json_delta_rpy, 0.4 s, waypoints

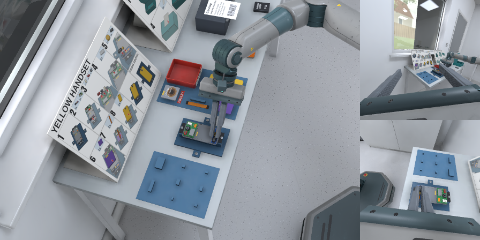R 636 -97 61, 3 58 -81, 100 -6 0, 7. L 472 463 287, 72 -69 -7, -65 -71 27, 128. Base. Camera 444 546 1407, 20 -43 -88, -96 -26 -10

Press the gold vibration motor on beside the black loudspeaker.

{"right": {"position": {"x": 0.5, "y": 0.5, "z": -6.6}, "grip": 0.00}, "left": {"position": {"x": 0.0, "y": -0.1, "z": 0.0}, "rotation": {"roll": 0.0, "pitch": -0.1, "yaw": 0.0}}, "base": {"forward": 0.2, "left": -0.2, "turn_left": 0.0}}
